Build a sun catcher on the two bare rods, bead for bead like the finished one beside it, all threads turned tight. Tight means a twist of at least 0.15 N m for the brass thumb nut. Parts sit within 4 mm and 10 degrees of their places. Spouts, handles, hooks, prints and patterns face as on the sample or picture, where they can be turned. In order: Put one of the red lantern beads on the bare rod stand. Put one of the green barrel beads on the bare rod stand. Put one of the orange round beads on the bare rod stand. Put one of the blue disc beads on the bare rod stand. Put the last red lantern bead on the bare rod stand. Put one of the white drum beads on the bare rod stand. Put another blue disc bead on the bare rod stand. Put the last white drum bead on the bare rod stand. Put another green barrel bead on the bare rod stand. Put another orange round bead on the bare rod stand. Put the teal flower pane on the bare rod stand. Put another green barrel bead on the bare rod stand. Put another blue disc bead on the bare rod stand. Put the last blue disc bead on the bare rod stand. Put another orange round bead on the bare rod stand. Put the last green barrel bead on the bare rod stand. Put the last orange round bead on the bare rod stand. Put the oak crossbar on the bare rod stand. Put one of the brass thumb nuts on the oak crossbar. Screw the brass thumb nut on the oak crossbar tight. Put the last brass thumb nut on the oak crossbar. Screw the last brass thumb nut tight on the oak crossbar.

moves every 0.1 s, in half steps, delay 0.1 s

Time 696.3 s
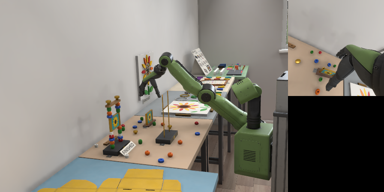C513 R502592664500600500416500555096t515488623i521606624m504606625r487607622e578591649

hold
R500498500
R500490500e500490500
R500480500e500480500
R500468500e500468500
R500462500e500462500
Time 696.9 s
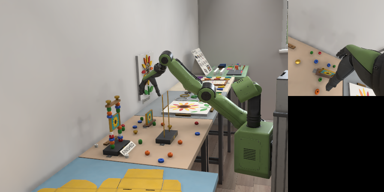C513 R502588664500600500416500555096t515488623i521606624m504606625r487607622e578588649

R500452500e502456499
R500444500e503450498
R497442499e503448498
R497446499e502450499
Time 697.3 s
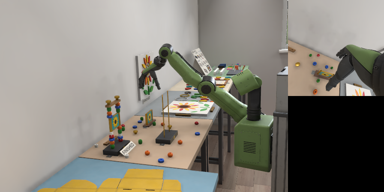C513 R502577664499600500416499555096t515488623i521606624m504606625r487607622e578578648

R497450499e502452499
R498450501e500452500
R498448501e502452499
R498448501e502452499
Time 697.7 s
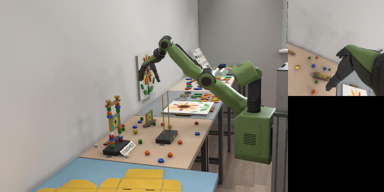C513 R502567664499600501416499555096t515488623i521606624m504606625r487607622e578568648

R497450499e502452499
R497450499e500452500
R497450499e500454500
R497450499e500452500
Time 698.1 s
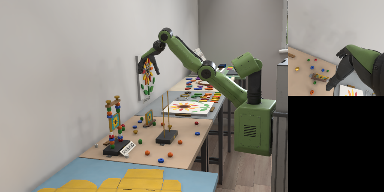C513 R502557664499600501416499555096t515488623i521606624m504606625r487607622e578558648

R498452501e500452500
R498450501e502452499
R498450501e500452500
R497450499e500452500
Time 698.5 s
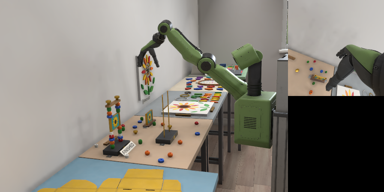C513 R502547664499600501416499555096t515488623i521606624m504606625r487607622e578548648

R497448499e502452499
R497450499e500452500
R498450501e500452500
R498452501e500454500
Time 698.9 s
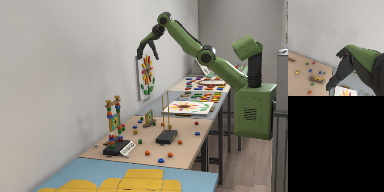C513 R502537664499600501416499555096t515488623i521606624m504606625r487607622e578538648

R498454501e500454500
R497460499e498456501
R497472499e498468501
R499484498e500482500
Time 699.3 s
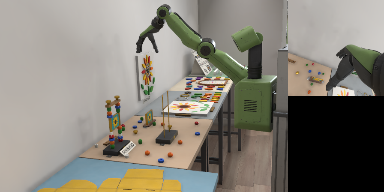C513 R502529664500600500416500555096t515488623i521606624m504606625r487607622e578529648

R500494500
hold
hold
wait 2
R500494500e500494500
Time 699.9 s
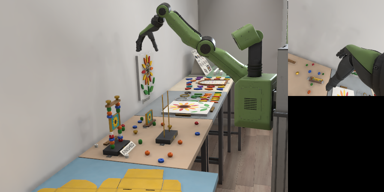C513 R502529664500600500416500555096t515488623i521606624m504606625r487607622e578528648

R500484500e500484500
R500474500e500474500
R500466500e500466500
R500456500e500458500
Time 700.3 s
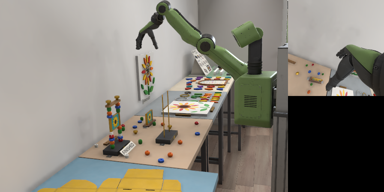C513 R502524664500600500416500555096t515488623i521606624m504606625r487607622e578524648

R500448500e502452499
R500440500e503448498
R500444500e503448498
R497446499e502450499
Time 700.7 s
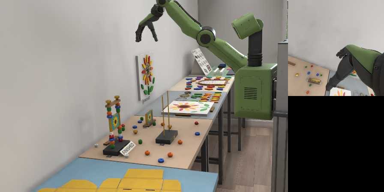C513 R502513664499600501416499555096t515488623i521606624m504606625r487607622e578513648

R497448499e502452499
R497448499e502452499
R497450499e500452500
R498450501e500454500
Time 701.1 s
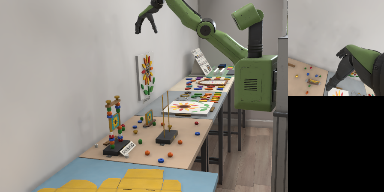C513 R502503664499600501416499555096t515488623i521606624m504606625r487607622e578503648

R498452501e500454500
R498450501e500452500
R497450499e500452500
R497448499e502452499
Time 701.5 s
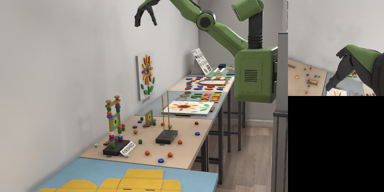C513 R502493664499600500416499555096t515488623i521606624m504606625r487607622e578493648

R497448499e502452499
R498450501e500452500
R498450501e500452500
R498452501e500452500
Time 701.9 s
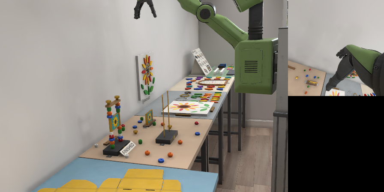C513 R502482664499600501416499555096t515488623i521606624m504606625r487607622e578483648

R497450499e502452499
R497450499e500452500
R497448499e502452499
R498450501e500454500
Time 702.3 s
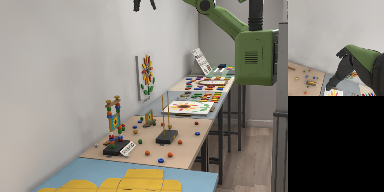C513 R502473664499600501416499555096t515488623i521606624m504606625r487607622e578473648

R498458501e498456501
R498468501e497462502
R499478498e498476501
hold
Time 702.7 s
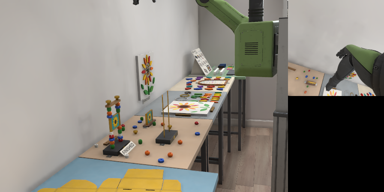C513 R502466664500600500416500554096t515488623i521606624m504606625r487607622e578466649

R502496499
hold
hold
hold
R496504509497498502500t500501501i500499501m500498500r500498500
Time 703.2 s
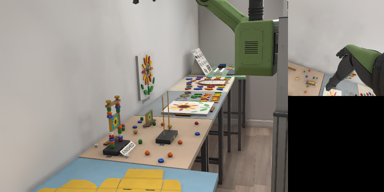C513 R502466664500600500416500554096t515488623i521606624m504606625r487607622e578465648

R492512518495498503500t500510501i500490501m500490500r500490500
R486524533492498507500t500512501i500487501m500488500r500488500
R487530542491496512500t500514501i500487500m500488500r500488500
R490538547491496517500t500513500i500488500m500488500r500488500
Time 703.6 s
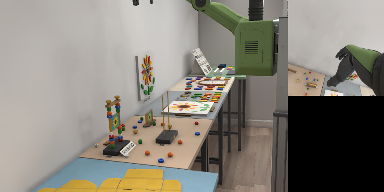C513 R499470671493600495415497553074t515502625i521590625m504593625r488593622e571477656

R494542547493498520500t500512500i500488500m500488500r500488500
R498544545495500524500t500512500i500488500m500488500r500488500
R504546544496502525500t500511500i500488500m500488500r500488500
R510552542497504527500t500510500i500494500m500488500r500489500
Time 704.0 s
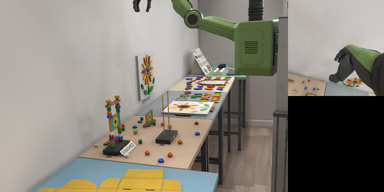C513 R498479679479597491416486553047t515515625i521577625m504579625r488579622e564499665

R518558545497506527500t500507500i500495500m500495500r500495500
R528564546495510528500t500502500i500497500m500496500r500496500
R540570546494514526500t500499500i500499500m500499500
R552578547490518524500t501508498i500495499m500496499
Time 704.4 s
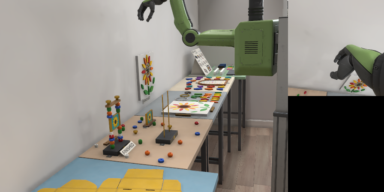C513 R503492689459591490424472559036t515521625i521572625m504572625r488572622e564524671

R558582546489522522500t500502500i500499500m500499500
R564584544489524518500t500508498i500495499m500498499
R566584543490524515500t499498501i500501501m500501501
R567584542488526511500m500501500
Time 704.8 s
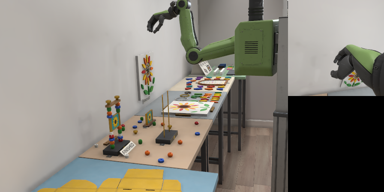C513 R515509698446583492439468573027t515527623i521568625m504570625r488571622e571548675

R568582540489526509500t500496501
R568582540488528507500i500501500
R570582539489528504500
R570582539487528501500
